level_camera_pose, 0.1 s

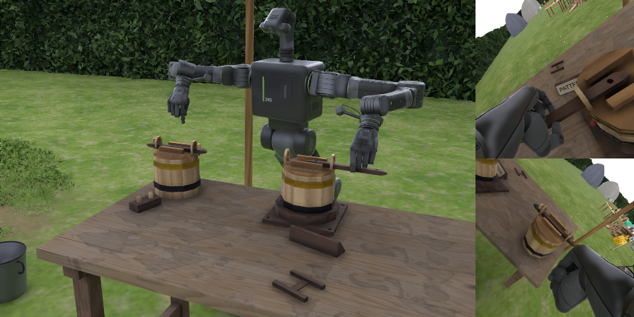R -227 418 1811, 0 100 0, -20 0 -98, 0, tips 22 44 80, 18 48 125, 6 44 75, -10 40 66, -22 39 60. L 362 464 1308, -7 100 -2, 41 4 91, 7, tips 17 -31 107, 18 -62 108, 6 -45 63, -10 -43 56, -22 -42 51. Base. Camera 638, 0 31 95, 100 0 0
R443604703500600500480500402000t500500500i500500500m500500500r500500500l500500500 L591616577493600498541504591007t500500500i500500500m500500500r500500500l500500500 B500500500

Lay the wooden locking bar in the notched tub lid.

Rr500500501 L583616580493600498541504591000t500494497i502510494m500501500l501500500
